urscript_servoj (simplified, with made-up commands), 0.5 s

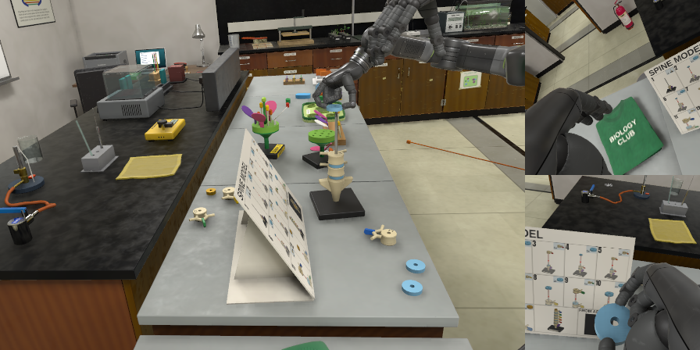R joints 77 83 -64 106 79 -59 61, 491 -396 322, 22 45 -86, 90 -43 0, 23, tips 17 21 107, 17 73 108, 7 45 63, -10 43 56, -22 41 51. L joints 108 6 -58 73 62 -111 57, 500 -5 522, 0 0 -100, -100 0 0, 96, tips 15 12 123, 21 -106 124, 4 -106 125, -13 -107 122, -28 -104 102. Torso joints 387. Base. Camera 857 669 638, -13 -90 -40, -98 18 -7
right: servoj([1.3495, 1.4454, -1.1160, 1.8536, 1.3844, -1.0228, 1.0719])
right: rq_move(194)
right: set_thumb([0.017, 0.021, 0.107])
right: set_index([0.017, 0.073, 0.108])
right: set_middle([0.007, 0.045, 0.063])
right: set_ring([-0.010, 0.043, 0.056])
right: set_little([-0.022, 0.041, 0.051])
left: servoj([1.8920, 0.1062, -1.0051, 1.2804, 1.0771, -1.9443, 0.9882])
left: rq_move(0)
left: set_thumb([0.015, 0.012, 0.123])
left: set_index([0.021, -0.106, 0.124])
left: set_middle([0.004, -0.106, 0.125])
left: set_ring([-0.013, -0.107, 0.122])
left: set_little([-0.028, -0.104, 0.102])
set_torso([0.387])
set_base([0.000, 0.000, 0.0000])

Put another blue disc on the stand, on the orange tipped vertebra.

right: servoj([1.3029, 1.5587, -1.0988, 1.6959, 1.5987, -0.9699, 0.7520])
right: rq_move(234)
right: set_thumb([0.017, 0.028, 0.105])
right: set_index([0.018, 0.065, 0.105])
right: set_ring([-0.011, 0.043, 0.056])
right: set_little([-0.021, 0.041, 0.052])
left: servoj([1.8911, 0.1082, -1.0050, 1.2806, 1.0771, -1.9436, 0.9867])
